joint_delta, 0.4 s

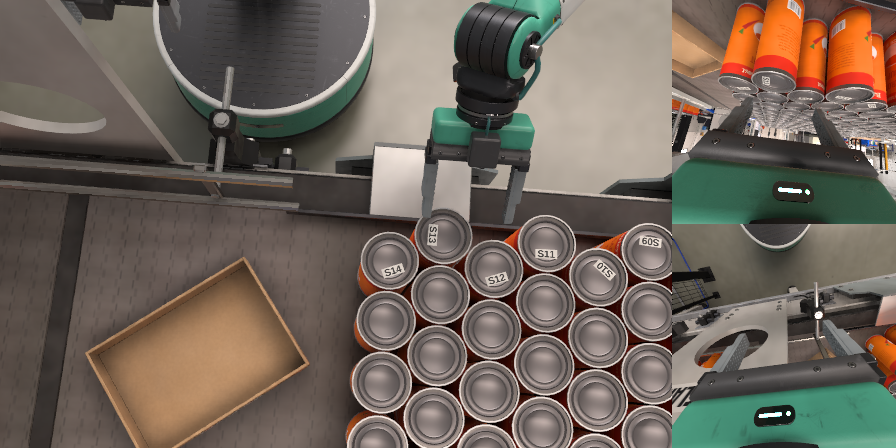R joints 101 24 -84 106 103 -98 84, 499 -29 269, 0 0 -100, 0 100 0, 110. L joints 54 62 -43 108 50 -69 38, 690 404 212, 73 0 -68, 0 100 0, 88. Torso joints 690. Camera 901 262 1074, -20 -2 -98, -8 100 0

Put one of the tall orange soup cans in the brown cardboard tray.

R500500500501500500501500 L504470490488476493509500
